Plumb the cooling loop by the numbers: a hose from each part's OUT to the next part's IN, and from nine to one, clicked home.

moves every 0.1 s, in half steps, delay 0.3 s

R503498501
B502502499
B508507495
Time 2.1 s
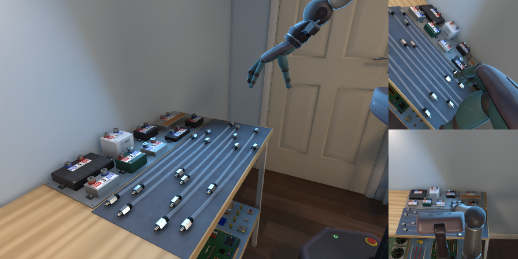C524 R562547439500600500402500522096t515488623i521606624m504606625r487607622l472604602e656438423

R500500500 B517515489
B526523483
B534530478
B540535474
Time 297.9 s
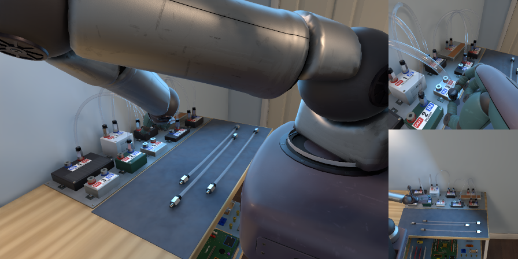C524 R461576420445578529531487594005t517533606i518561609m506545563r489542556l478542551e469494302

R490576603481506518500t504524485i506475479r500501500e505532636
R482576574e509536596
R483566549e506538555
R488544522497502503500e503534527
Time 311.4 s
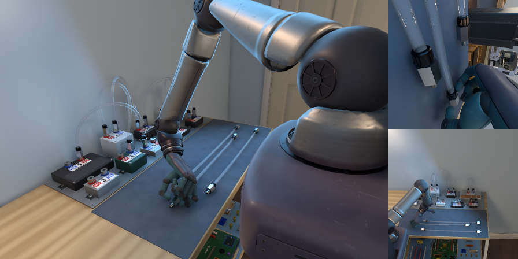C524 R484613373460568438589512456016t517525607i517569608m506544574r490540566l478539560e514493400

R501502501
R500504500497502503500
Ri500495500
R501500499t500501500i500495500
Rt500497500i501495500
Rt501503498i501496498
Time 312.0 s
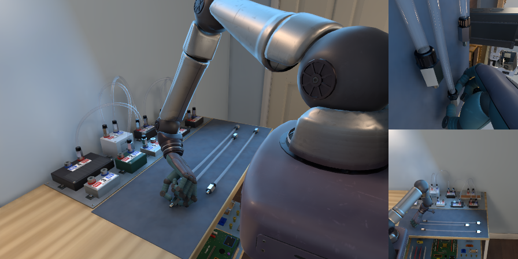C524 R484613374460567438589512456010t517530607i518564608m506544574r490540566l478539560e515493400

Rt502515492i503488492m500500497r500501498l501501498
Rt503524487i504481486r500500497
R501498499t502520489i503484489m500500497l501500497
R501490499i503483490m500500497r500500497l501500497
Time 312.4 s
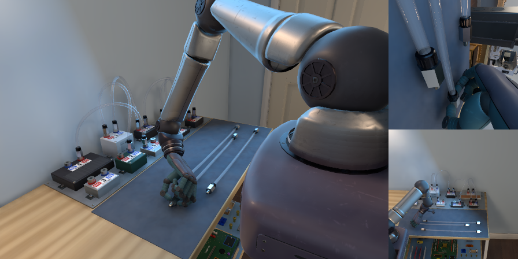C524 R484613374459566438588512455009t517529607i518561608m506544574r490540566l478539560e515494400

R501480499t502522486i504481487m500500497r500500497
R501464499t501518489i503484491m500500497r500500497l500500498
R501454499t500513492i503488493m500500497r500500497l500500498
R501462499t499509494i502491495m500500497l500500498
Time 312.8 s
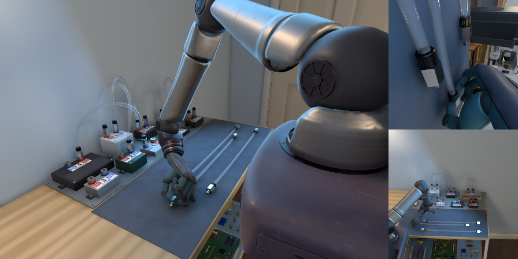C524 R484613374459566438588512455006t519531607i518560607m506544570r490540563l479539556e515493400

R501478499m500500497r500501497l500501498
Rm500500497l500501498
hold
hold
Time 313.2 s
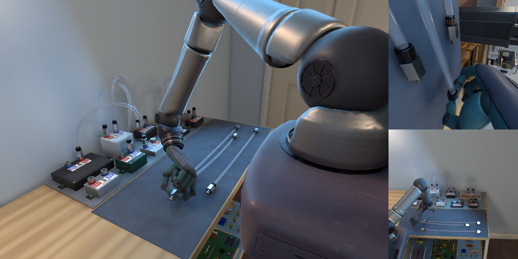C524 R484606374459566438588512455005t519532606i521561607m506544566r490540559l479540554e516488399

R480470491504494499500m500501499r500501499l500501499
R455442482508490500500
R422424472514486500500e462442454
R401428465516484502500r499501499
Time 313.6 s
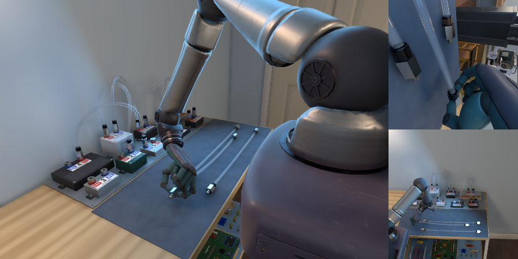C524 R484606374459566438588512455005t518532606i519561607m507544563r490541557l479541552e516487399

R385436463518482502500
R377444463523480503500
R372448464530478505500
R374452465534478507500
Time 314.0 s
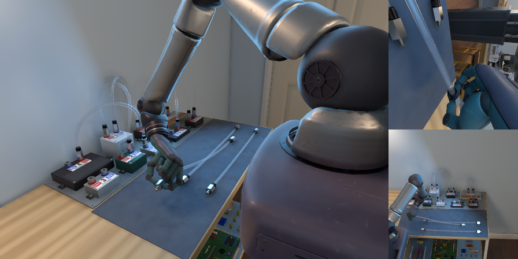C524 R473596370463570439591515462006t518532606i519561607m506545563r490542556l478541551e511479392

R375458470537478507500e434484422
R380462475539478507500e437492425
R386466481541478508500
R391470487544480508500
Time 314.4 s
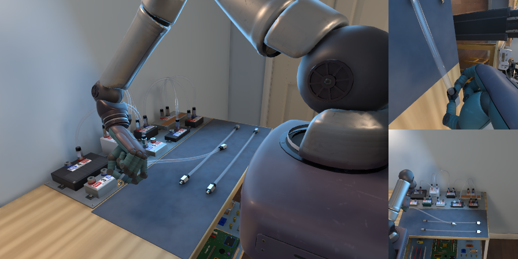C524 R452587365469579447595522477006t518532606i519561607m506545563r489542556l478542551e499473380

R398474494544480508500t500510494i501489494r500501500
R402478499544480508500
R411482507544480508500t501513493i502486492
R416486516544482508500t500510494i502489494r500501499
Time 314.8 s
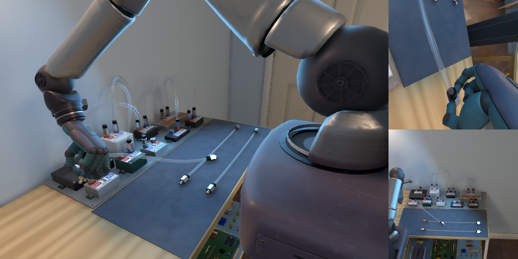C524 R432582362471588463596529495006t518532606i519561607m506545563r489542556l478542551e488472367

R424490528544482508500t500513493i502486492
R434492541545484507500t500512493
R446496554545484507500t500513492e470534462
R457498562545484507500t500515491i503484491
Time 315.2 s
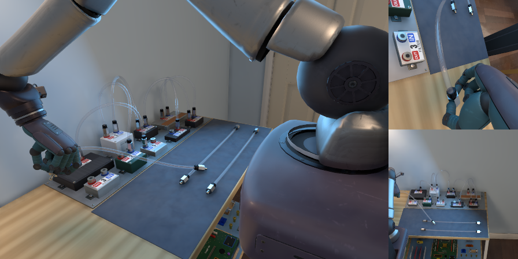C524 R415579363471594483594532514006t519532606i518561607m506545563r490543556l478542551e479475354

R471502569545484507500t500518489i504482488
R478504570545484507500t501520487i505480486
R487508573545484507500t502523485i503478484
R489510573547484506500
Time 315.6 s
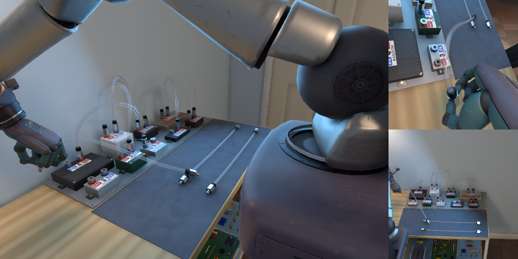C524 R404578372468595504590529531006t519532606i518561607m506545563r490543556l478542551e474480347

R494514575545484504500t501526483i505475484
R497518572545484504500
R498524574545486504500
R499532572547486506500t501526481i505476482e472560438
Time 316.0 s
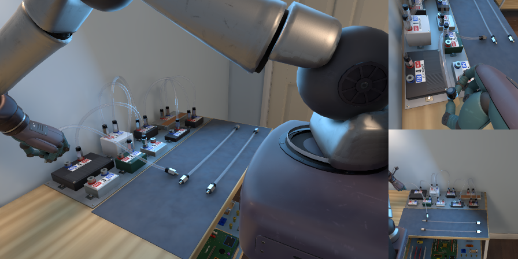C524 R400579385463589525586522547006t520532607i518561607m506545563r490543556l478542551e471483342

R498542571545486504500e464592410
R497546566542486504500e465618396
R491548555531490504500e476612437
R490546542e485592484
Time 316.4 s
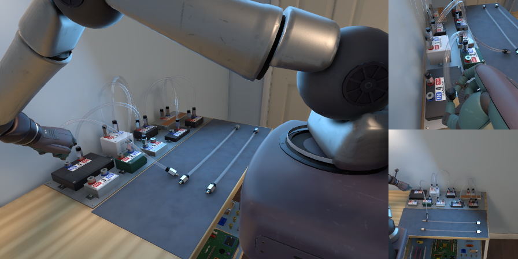C524 R399583399458579544581510558005t520532607i519560608m506545563r490543556l478542551e468490336

R492534527e494556511
Rt500524483i505477484e497530511
R501504504t499521486i504480487m500501499l500501499
Rt498516489i503484490m500501498r500501499
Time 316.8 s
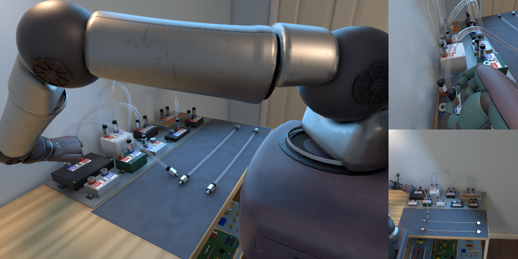C524 R397591409453569556576499565005t520532608i518560608m506545563r490543556l478542551e463507324

Rt498513492i503487493
Ri502487492m500499500
hold
hold
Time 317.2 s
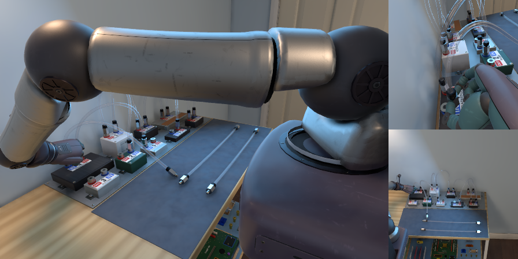C524 R397593411453568556576499565006t519532608i518560609m506546562r490544555l478542550e463510325

Rm500500501r500499501l501499501
hold
hold
hold
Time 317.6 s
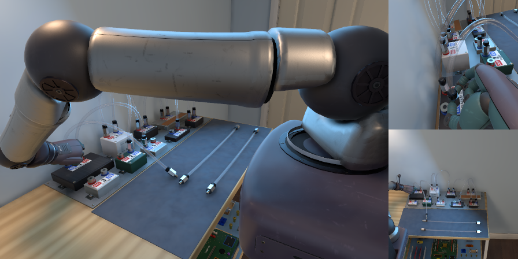C524 R397594411453568556576499565005t517532607i518561609m506545562r490544555l478543550e463510325

hold
R494502511499500499500
R487506521499500496500
R481510529497500494500
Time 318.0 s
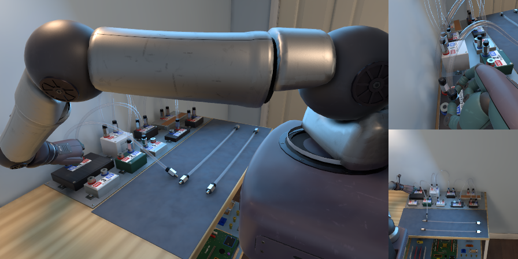C524 R397594411453568556576499565006t517532607i518561609m506545562r490543556l478542551e463510325

R481512529
R487510521
R493510513
Rt502512493
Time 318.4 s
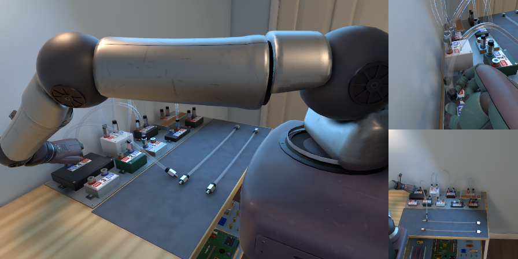C524 R394595414455570556576498564006t517532607i518561609m506545562r490543556l478542551e463514329

hold
hold
hold
hold
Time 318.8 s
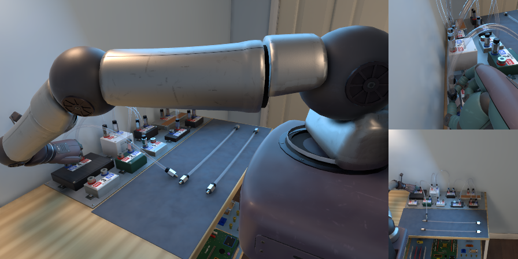C524 R392597416455570555576498565006t517532607i518561609m506545562r490543556l478542551e463518333

hold
R504500502
R504504502
R504510502
R504514502
R503510500
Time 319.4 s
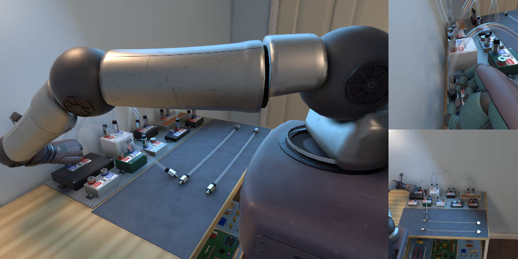C524 R392597416455570555576498565006t518532607i518560609m506545562r490543556l478542551e463519333

hold
R503504500499500499500t500514492i503486491
Rt501517491i504483490
Rt501519489i504481488
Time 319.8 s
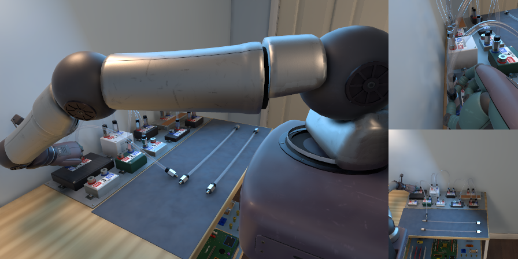C524 R393599416455570555576498565006t518532607i518560608m506545562r490543556l478542551e463520333

Rt501522487i505479486
Rt502525484i506476483
R504508502t502526482i506475481
R504514502
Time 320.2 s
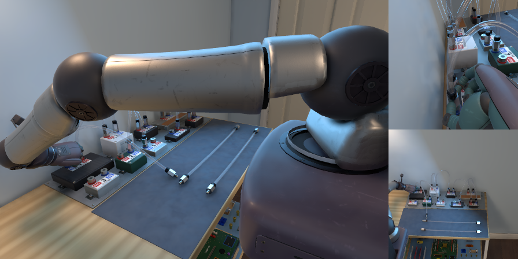C524 R392599416455570555576498565006t518532607i518560608m506545562r490543556l478542551e464521334

R504518502t502526483
R503520500
hold
hold
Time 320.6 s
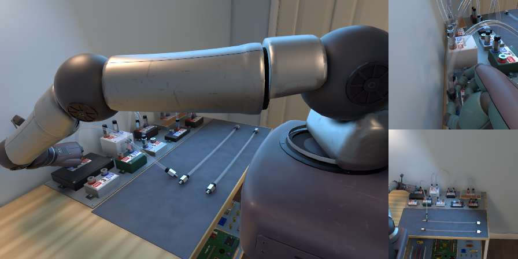C524 R392599416455570555576498565006t519532607i518561608m506545562r490543556l478542551e464521334

hold
R504506502t500521488i504480487
R504502502t499508497i501492497
R504500502t500499500i500501500
R504498502t500496501i499503500
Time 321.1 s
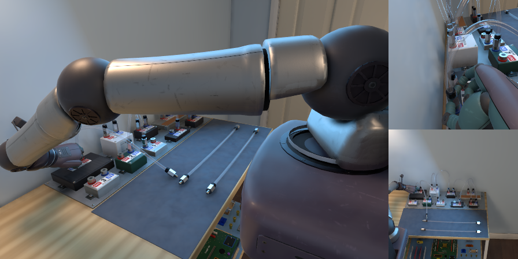C524 R392600416455570555576498565006t520532607i518560608m506545562r490543556l478542551e464522335

R503484500493502496500t500495500i499506500
R501466501486504491500t498494501i499507500m500499505r500498504l500499504
R500450506478506488500t498498499i500504500m500499506r500499503l500499503
R500452506476506487500m500500507r500498507l501498506
